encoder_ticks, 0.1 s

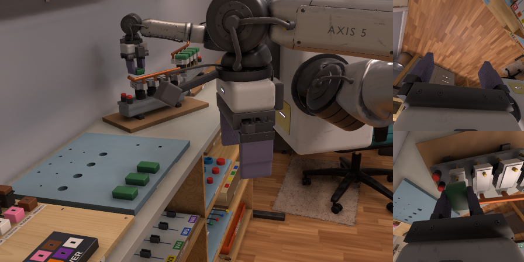R joints 56 85 -45 76 -96 101 46, 409 -692 1100, 0 0 -100, -83 -55 0, 34. L joints 31 113 -10 128 120 -95 30, 283 440 1239, 0 0 -100, 0 -100 0, 94. Torso joints 530. Base. Camera 417 944 1476, -13 -92 -37, -99 16 -5
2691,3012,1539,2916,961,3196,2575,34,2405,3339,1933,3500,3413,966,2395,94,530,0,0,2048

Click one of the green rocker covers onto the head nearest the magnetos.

2679,3014,1533,2918,964,3178,2581,0,2405,3339,1933,3500,3413,966,2395,94,530,0,0,2048
